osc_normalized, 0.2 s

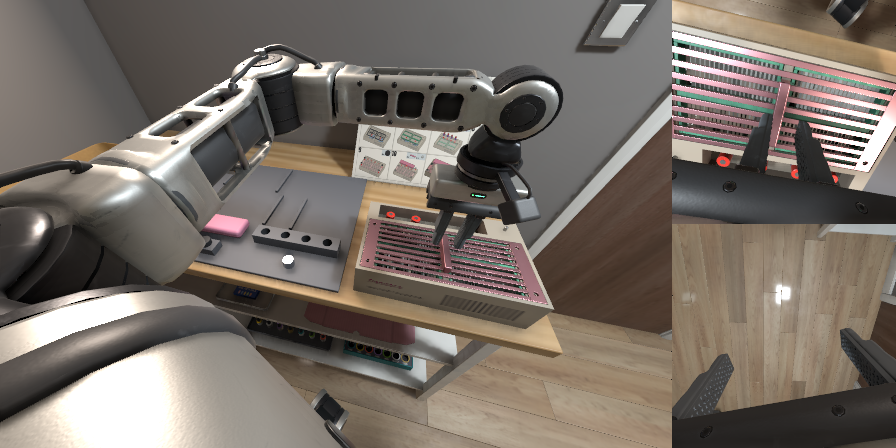R 398 -480 1090, 0 1 -100, 77 64 0, 110. L 427 58 938, 0 0 -100, -38 92 0, 24. Base. Head 37 44. Camera 105 50 1222, 57 44 -69, 61 -79 0

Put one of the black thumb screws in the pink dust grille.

[0.000, 0.000, 0.000, 0.000, 0.000, 0.000, -1.00, -0.103, 0.183, 0.028, -0.001, -0.002, -0.089, 0.56, 0.000, 0.000, 0.000, 0.000, 0.000]
